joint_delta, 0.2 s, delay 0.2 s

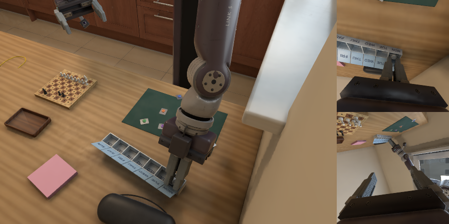R joints 15 55 39 97 -81 -88 -6, 409 -53 169, 39 92 -7, -91 40 9, 94. L joints 24 71 8 74 -72 -10 56, 598 389 37, 50 5 -86, -10 100 0, 10. Torso joints 790. Camera 794 519 500, -54 -40 -74, -59 81 0

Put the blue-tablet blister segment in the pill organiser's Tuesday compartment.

L502505492503492496508515
